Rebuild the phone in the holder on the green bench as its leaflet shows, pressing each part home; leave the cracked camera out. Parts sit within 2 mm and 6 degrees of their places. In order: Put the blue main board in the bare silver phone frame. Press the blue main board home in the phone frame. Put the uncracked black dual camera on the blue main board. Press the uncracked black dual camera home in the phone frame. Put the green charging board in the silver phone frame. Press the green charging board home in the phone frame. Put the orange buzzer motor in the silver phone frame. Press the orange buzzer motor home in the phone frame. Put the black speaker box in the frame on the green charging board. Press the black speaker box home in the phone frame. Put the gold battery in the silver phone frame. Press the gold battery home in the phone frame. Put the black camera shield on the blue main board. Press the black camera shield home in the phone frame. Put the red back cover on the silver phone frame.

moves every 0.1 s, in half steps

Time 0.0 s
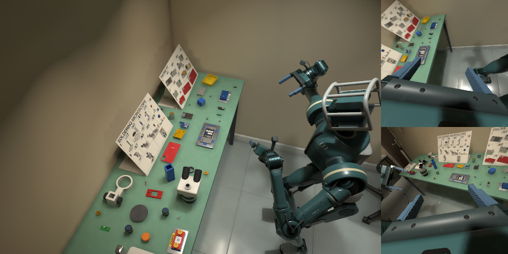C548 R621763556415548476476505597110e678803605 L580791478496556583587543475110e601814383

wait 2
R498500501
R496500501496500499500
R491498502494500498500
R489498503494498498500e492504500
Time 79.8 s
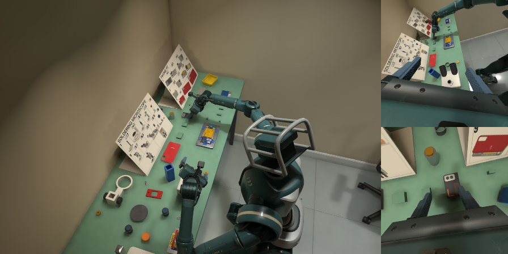C548 R489849599448584516530500596066e581796551 L497771435510552585576551460110e489803344

R465526540
R479524527
R491514516
hold
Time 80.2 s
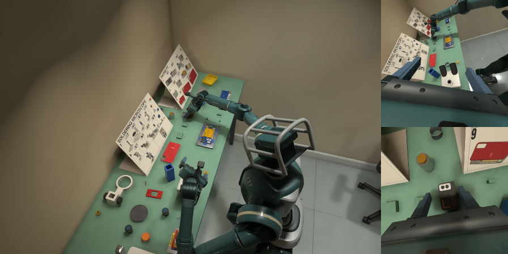C548 R484853605448584516529500596066e568799547 L497771435510552585576551460110e489803344

hold
hold
R500500500
hold
R501506502
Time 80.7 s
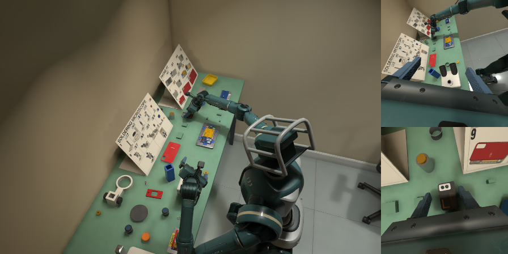C548 R484853605448584516529500596066e568799547 L497771435510552585576551460110e489803344

R502516507498504499500
R502522507
R501520502
R502514501
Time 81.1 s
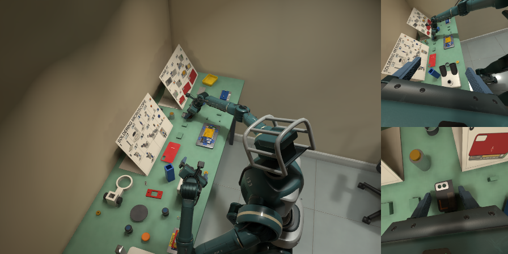C548 R484857606448584516531500595066e566800546 L497771435510552585576551460110e489803344

hold
hold
hold
R500500500500500500473
hold
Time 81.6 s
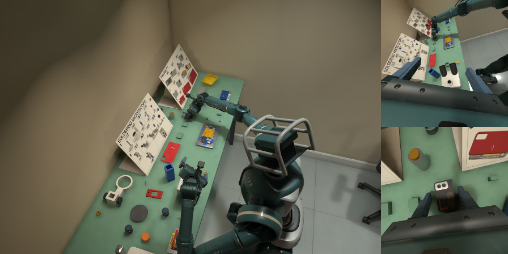C548 R485858606448584517531500595059e566800546 L497771435510552585576551460110e489803344

hold
hold
hold
hold
R500492500500500500493
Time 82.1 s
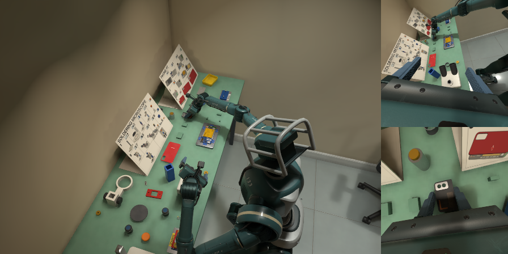C548 R485858606448584517531500595046e566800546 L497771435510552585576551460110e489803344

R500476500500500500504
R500466500
R500466500
R500476500
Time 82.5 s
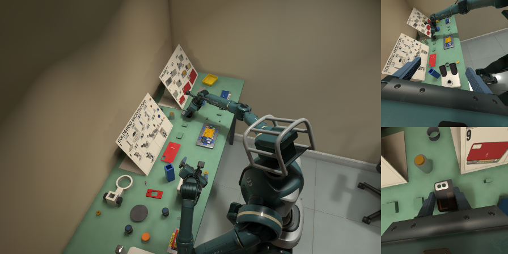C548 R484852606448584517531500595046e568798547 L497771435510552585576551460110e489803344

hold
hold
hold
R509492484
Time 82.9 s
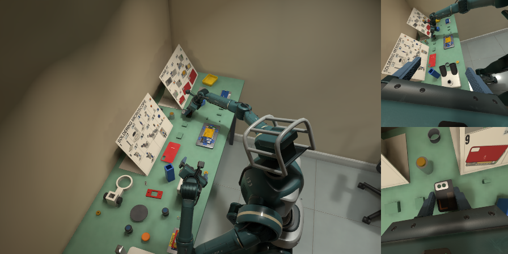C548 R485850606448584516531500595046e568797548 L497771435510552585576551460110e489803344

R520486462
R532486441502502501500
R541490425
R547490414
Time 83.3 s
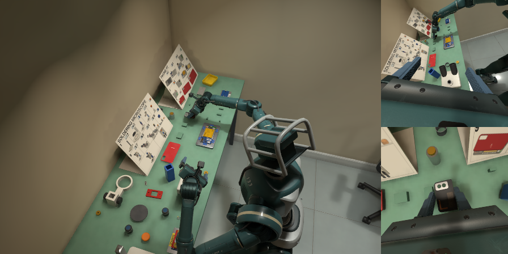C548 R490848596448583518532499595046e586795552 L497771435510552585576551460110e489803344

R549492406499500498500
R550496402
R550498402498500499500
R552502403
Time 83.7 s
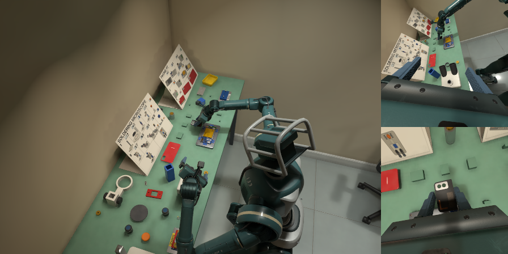C548 R501846573448584518532499595046e602789553 L497771435510552585576551460110e489803344

R551508405
R545514411500502500500
R540522420
R530526440
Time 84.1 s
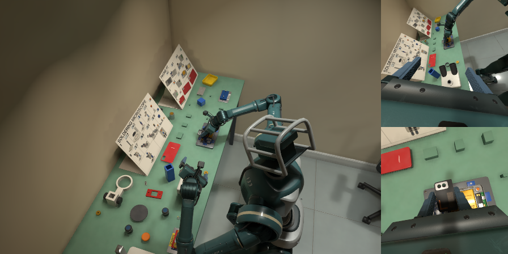C548 R512849553448584518533500594046e611785552 L497771435510552585576551460110e489803345

R520524462498500499500
R510514482
hold
R501500498
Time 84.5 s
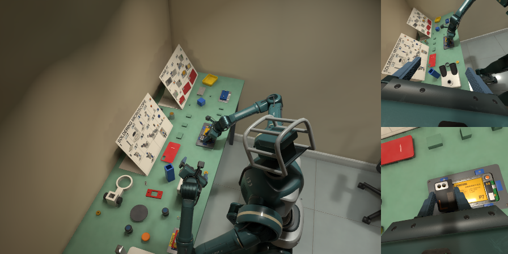C548 R514853547448584518533500594046e612785552 L497771435510552585576551460110e489803345

hold
R500500500
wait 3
R500508500
R502514501
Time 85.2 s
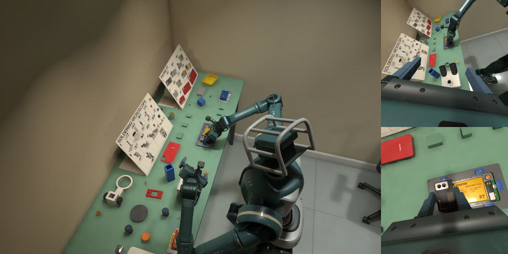C548 R514853547448584518533500594046e612785552 L497771435510552585576551460110e489803344

R502514501
R499510502
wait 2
R500500500
hold
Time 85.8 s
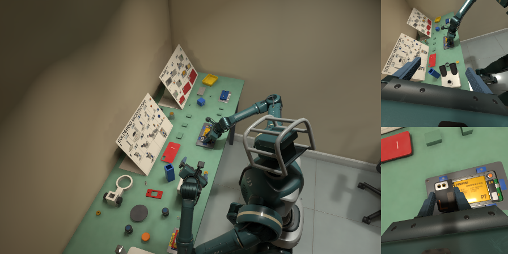C548 R515856547448584518533500594046e611785552 L497771435510552585576551460110e489803344

R500500500500500500514
R500500500500500500505
hold
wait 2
R500494500
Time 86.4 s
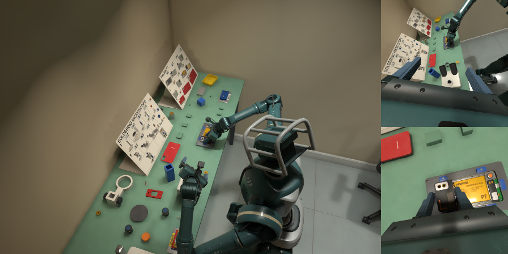C548 R515856547448584518533500594051e611785552 L497771435510552585576551460110e489803344

R500488500
hold
hold
R500500500
R500500500500500500474
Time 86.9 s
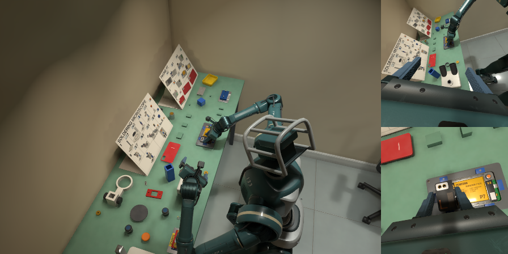C548 R515854547448584518533500594051e612785552 L497771435510552585576551460110e489803344

hold
hold
hold
hold
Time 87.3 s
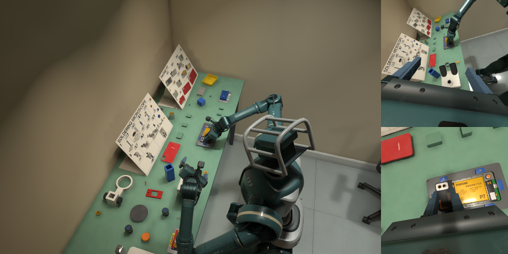C548 R515854547448584518533500594025e612785552 L497771435510552585576551460110e489803344

hold
R500502500
R500506500
R500510500
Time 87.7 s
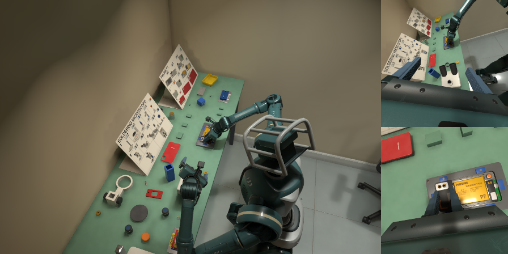C548 R515855547448584518533500594025e612785552 L497771435510552585576551460110e489803344

R500510500
R500508500
hold
hold
R497498497500492500500
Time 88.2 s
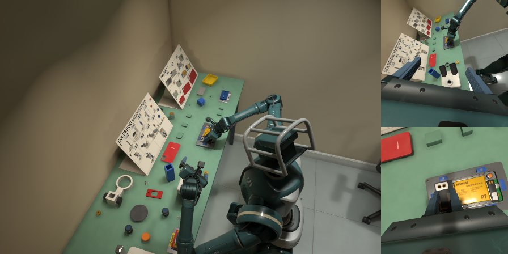C548 R514855547448584518533500594025e611785552 L497771435510552585576551460110e489803344

R489490495500484500500
R478480491501478498500
R471476485501472498540
R466480481501468498540
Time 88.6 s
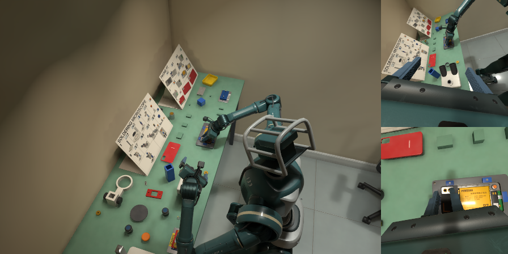C548 R510852545447584510517500599031e610786552 L497771435510552585576551460110e489803344

R462484480500466500540
R460486480500464500540
R458488481501464498540
R456490481501464498540
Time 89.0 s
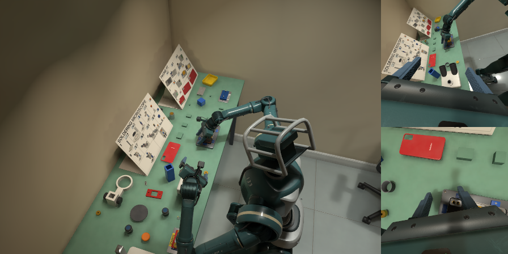C548 R503849542447585497494499600062e603790553 L497771435510552585576551460110e489803344

R456494479500464500533e456514501
R454494478500464500500
R454494478502464501500
R455496476502464501500
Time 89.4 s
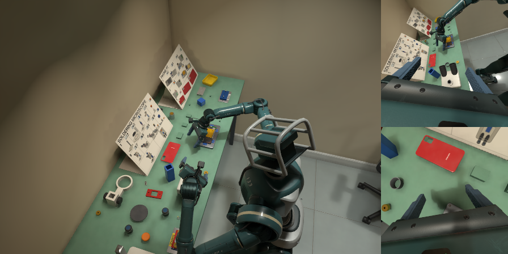C548 R491848537451585481463499593100e591794553 L497771435510552585576551460110e489803344

R454496478500464500500
R454498478501466498500
R454500478502466499500
R456500479502464501500
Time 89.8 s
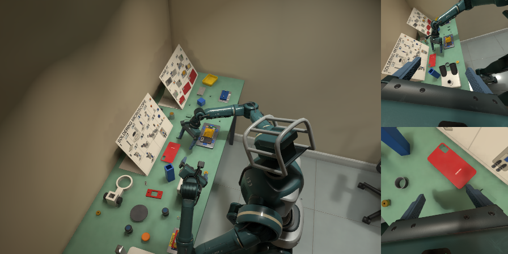C548 R481847532459586470440499580100e577798550 L497771435510552585576551460110e489803344

R456502479500464500500
R456506481500466500500
R456508481500466500500
R458510479500464500500
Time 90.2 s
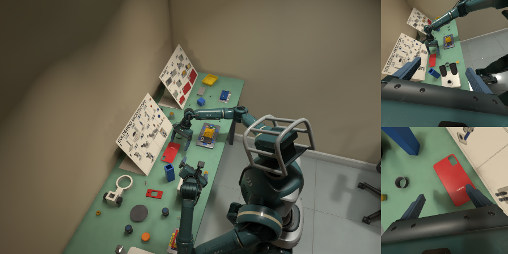C548 R471848527469586459420500560100e562800544 L497771435510552585576551460110e489803345

R458514479502464499500
R461516482502468499500
R467518484500472500500
R476518489500480500500
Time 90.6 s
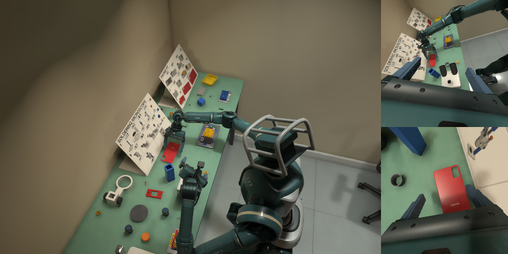C548 R462852524481586453408500538100e546800533 L497771435510552585576551460110e489803344

R483516493502486501500
R492510498
hold
hold
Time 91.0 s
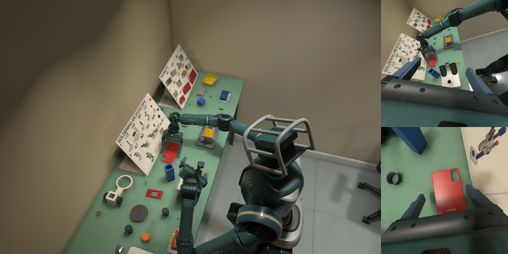C548 R460854523484587453405500532100e541800529 L497771435510552585576551460110e489803344

R495510509500504500500
R492522514500506500500
R493524510
R496522505500502500500
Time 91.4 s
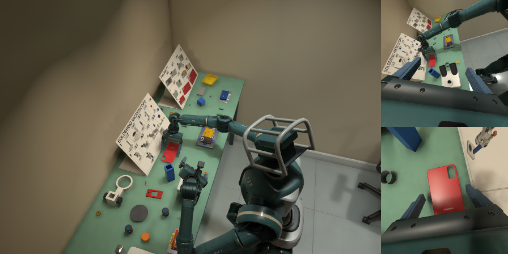C548 R459857525483587453406500535100e539801527 L497771435510552585576551460110e489803344

hold
hold
hold
R499500502500500500473
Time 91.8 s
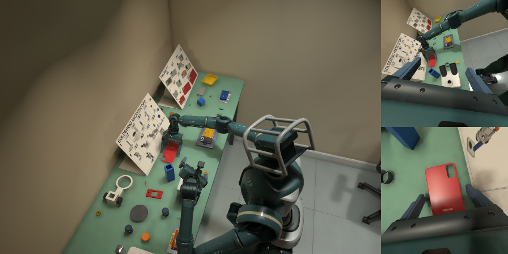C548 R459859525482587453406500535100e538801526 L497771435510552585576551460110e489803345

hold
hold
R501500498
hold
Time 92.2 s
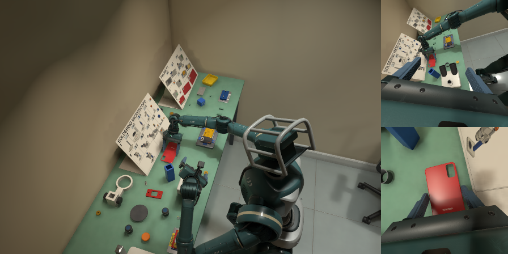C548 R459859525482587453406500535079e538801526 L497771435510552585576551460110e489803345

hold
R499492502500500500493
R499476502500500500504
R500466500
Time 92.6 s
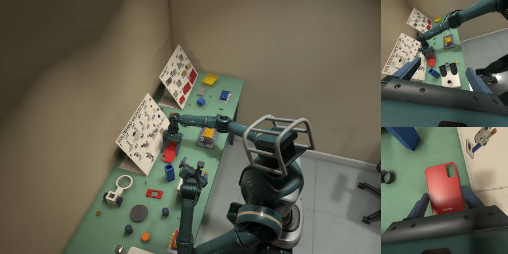C548 R459858525482587453406500535078e539800527 L497771435510552585576551460110e489803344

R502466501
R500476500
R500488500
hold
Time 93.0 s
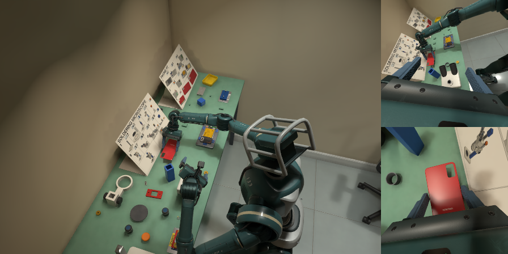C548 R459851525482587453406500535079e540798528 L497771435510552585576551460110e489803344

R500500500
hold
R507496504
R523488513
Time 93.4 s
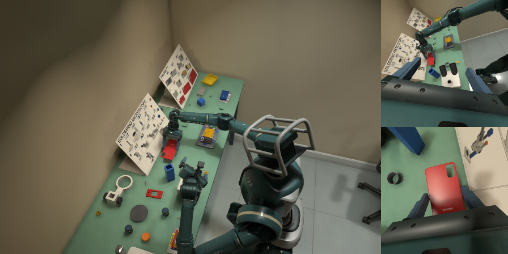C548 R459851525482587453406500535079e540798529 L497771435510552585576551460110e489803344

R543484523
R561484535500498500500
R573486541
R582490545
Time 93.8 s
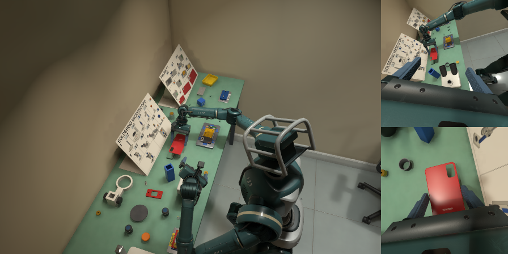C548 R474848533483587454406500535079e554799540 L497771435510552585576551460110e489803345

R586492547
R586494547500498500500
R586496549
R586498549
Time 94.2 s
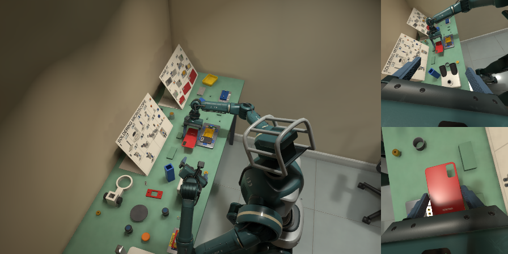C548 R494846544483587454406500534079e573798549 L497771435510552585576551460110e489803344

R586504547498498499500
R586510547
R581514545500498500500
R570520540
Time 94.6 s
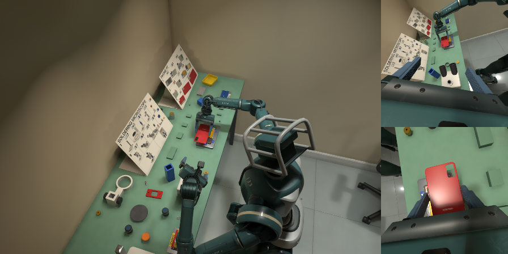C548 R511848552483587453406500533079e589795553 L497771435510552585576551460110e489803344

R555522531
R540522520
R522516511
R509508505
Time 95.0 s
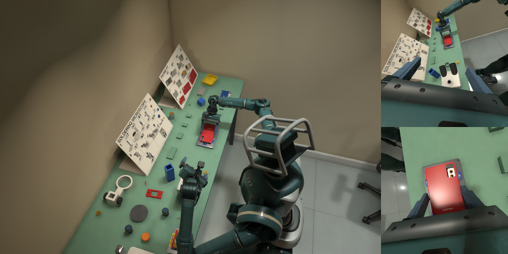C548 R520852557484587453405500533079e596794553 L497771435510552585576551460110e489803344

hold
hold
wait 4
R498506501
R497512503500502500500
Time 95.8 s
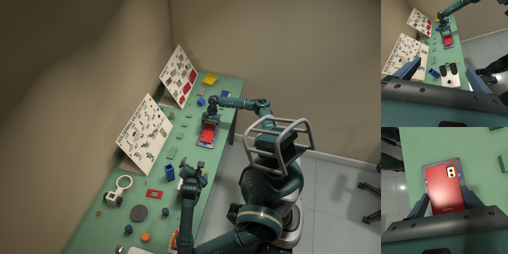C548 R520854558484587453406500533079e596794553 L497771435510552585576551460110e489803344

R499514504
R499510502
R500506500
hold
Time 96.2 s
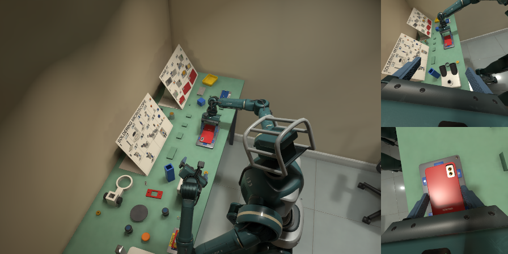C548 R520855558483587453406500533079e595795553 L497771435510552585576551460110e489803344

hold
hold
R502504501
R500506500
R500508500
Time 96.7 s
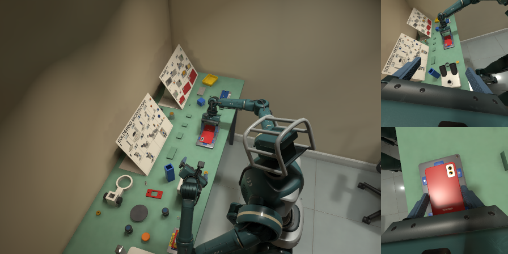C548 R520856558483587453406500533079e595795553 L497771435510552585576551460110e489803344

R500508500
R500508500
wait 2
R500504500
R500500500502500501514
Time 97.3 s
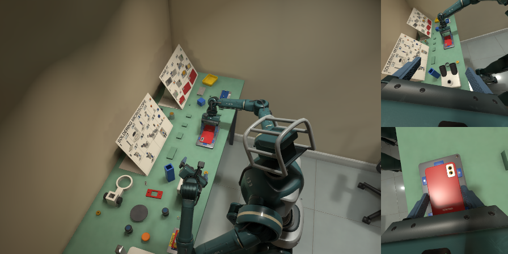C548 R520856558484587453406501533079e595795553 L497771435510552585576551460110e489803344

hold
hold
R500500500499500502500
R500496500
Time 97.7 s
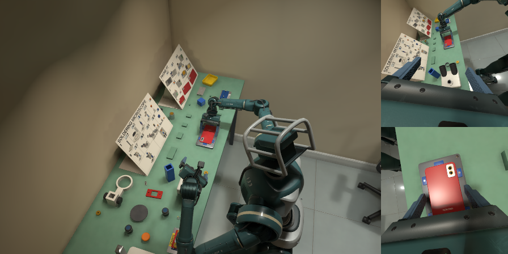C548 R520856558483587453406500533093e595795553 L497771435510552585576551460110e489803344

R500480500
R500464500
R501452502
R501442504
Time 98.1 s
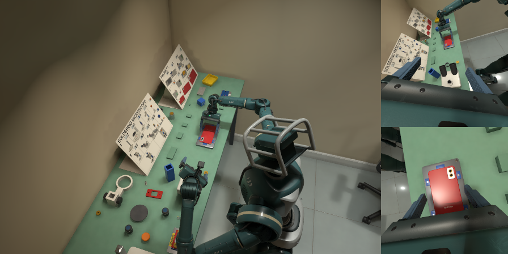C548 R520851558483587453406500534093e596793553 L497771435510552585576551460110e489803345

R503432509
R504426514
R506428516
R506432516
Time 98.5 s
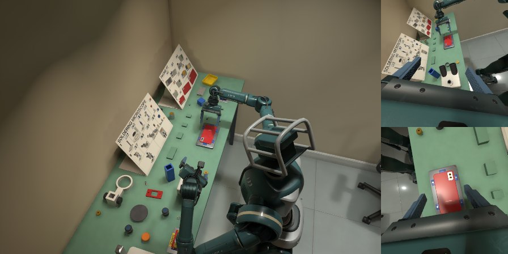C548 R521836560483587453406500534093e597790554 L497771435510552585576551460110e489803345

R505446512
R502464507
R501482504
hold
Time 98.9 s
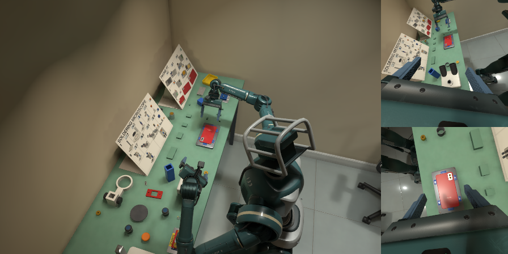C548 R522825563483586453406500534093e596788554 L497771435510552585576551460110e489803345

hold
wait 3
R500502500
hold
hold
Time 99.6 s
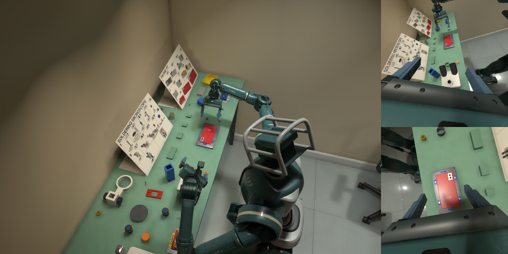C548 R522825563483586453406500534093e596788554 L497771435510552585576551460110e489803344

hold
hold
hold
hold
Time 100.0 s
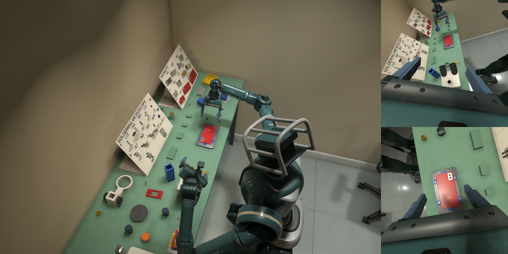C548 R522825563483586453406500534093e596788554 L497771435510552585576551460110e489803344

hold
hold
hold
hold
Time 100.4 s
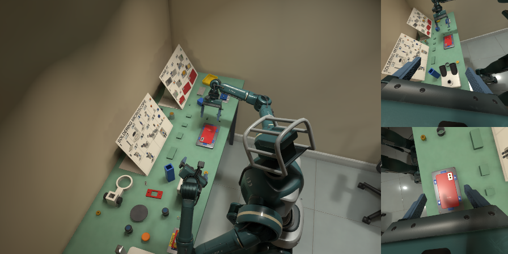C548 R522825563483586453406500534093e596788554 L497771435510552585576551460110e489803344

done
